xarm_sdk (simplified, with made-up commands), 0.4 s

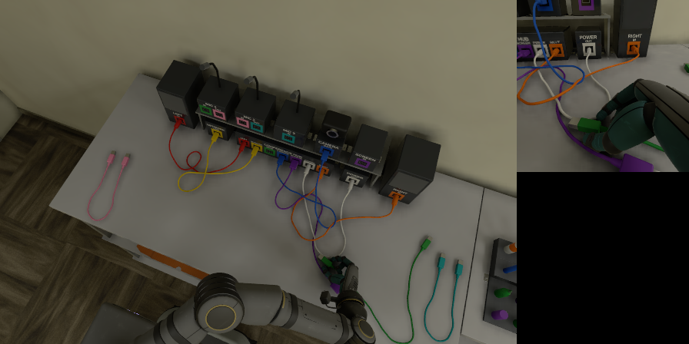R 478 -326 12, 30 64 -70, 91 -42 1, 13, tips 13 21 105, 13 56 105, 5 37 62. Base. Camera 233 -233 1000, 39 17 -91, 37 -93 -1
arm.set_servo_cartesian([477.5, -326.4, 11.7, 179.4, -45.2, 65.6])
arm.set_gripper_position(139)
arm.move_thumb(13.2, 20.7, 105.0)
arm.move_index(12.8, 56.4, 104.9)
arm.move_middle(5.4, 36.6, 62.4)
base.move(0.0, 0.0, 0.0)

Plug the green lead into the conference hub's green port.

arm.set_servo_cartesian([477.7, -326.3, 11.4, 179.4, -45.2, 65.6])
arm.set_gripper_position(61)
arm.move_thumb(12.2, 26.7, 104.9)
arm.move_index(12.8, 53.4, 105.9)
arm.move_middle(5.4, 36.6, 62.5)
base.move(0.1, 0.0, 0.0)
